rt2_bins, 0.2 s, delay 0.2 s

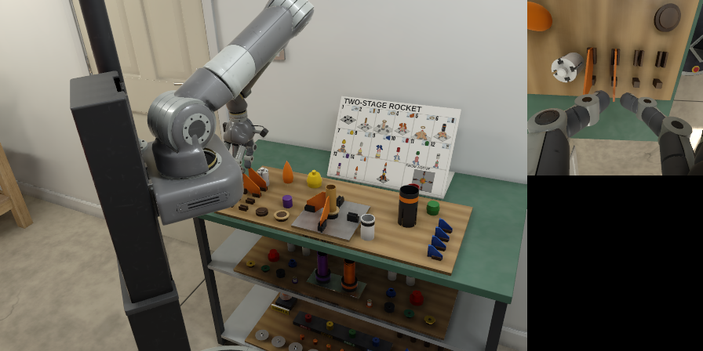R 300 425 132, 0 0 -100, -76 -65 0, 12, tips 0 -19 176, 30 125 157, 0 17 178, -30 125 157. Base. Camera -65 -970 912, 26 83 -50, 94 -34 -9

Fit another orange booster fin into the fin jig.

0 128 128 114 128 128 128 234 128 128 128 128 128 128 128 128 128 128 128 128 128 128 128
